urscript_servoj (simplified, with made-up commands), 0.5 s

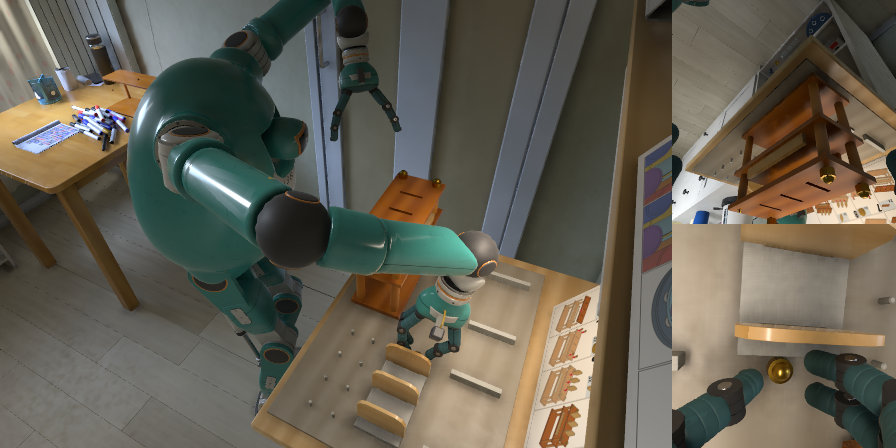R joints 94 74 -107 86 -72 79 42, 426 -409 44, -28 -9 -96, -92 30 24, 26, tips 0 -22 146, 12 21 147, -12 21 146. L joints 112 71 -80 133 -72 53 97, 328 34 250, 12 -48 -87, 98 20 3, 126, tips 0 75 145, 12 -74 147, -12 -74 147. Torso joints 484. Base. Camera 323 -867 753, -6 75 -66, 100 4 -5
right: servoj([1.6417, 1.2847, -1.8637, 1.4950, -1.2505, 1.3830, 0.7244])
right: rq_move(203)
right: set_thumb([0.000, -0.022, 0.146])
right: set_index([0.012, 0.021, 0.147])
right: set_middle([-0.012, 0.021, 0.146])
left: servoj([1.9603, 1.2311, -1.3997, 2.3168, -1.2547, 0.9255, 1.6987])
left: rq_move(0)
left: set_thumb([0.000, 0.075, 0.145])
left: set_index([0.012, -0.074, 0.147])
left: set_middle([-0.012, -0.074, 0.147])
set_torso([0.484])
set_base([0.000, 0.000, 0.0000])

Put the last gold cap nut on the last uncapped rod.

right: servoj([1.6090, 1.2666, -1.8659, 1.4820, -1.2609, 1.3490, 0.7248])
right: rq_move(207)
right: set_thumb([0.000, -0.019, 0.145])
right: set_index([0.012, 0.018, 0.147])
right: set_middle([-0.012, 0.019, 0.146])
set_base([0.000, 0.000, -0.0003])
